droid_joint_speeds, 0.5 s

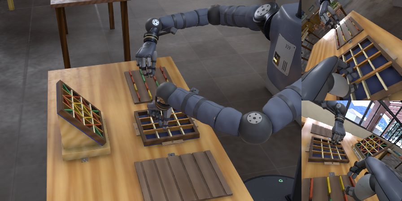R joints 51 68 -52 86 124 -60 -51, 540 -319 96, 0 34 -94, 57 77 28, 23, tips 15 28 124, 24 66 125, 6 67 125, -10 40 66, -22 39 59. L joints 72 22 -77 79 94 -62 -37, 558 -11 45, 0 1 -100, -6 100 1, 11, tips 15 -33 125, 24 -60 126, 7 -60 126, -10 -40 64, -22 -40 58. Torso joints 623. Base. Camera 832 1222 929, -16 -84 -53, -98 20 -3

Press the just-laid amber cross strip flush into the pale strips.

[0.00, 0.00, 0.00, 0.00, 0.00, 0.00, 0.00, 0.75, 0.000, 0.000, 0.000, 0.000, 0.000, 0.000, 0.000, 0.000, 0.000, 0.000, 0.000, 0.000, 0.000, 0.000, 0.000, -0.03, -0.02, 0.00, -0.05, 0.01, 0.00, -0.05, 1.00, 0.002, -0.021, -0.006, -0.001, 0.014, -0.003, -0.002, 0.014, -0.004, 0.000, -0.001, -0.003, 0.000, 0.000, 0.000, 0.000, 0.000, 0.000, 0.000]
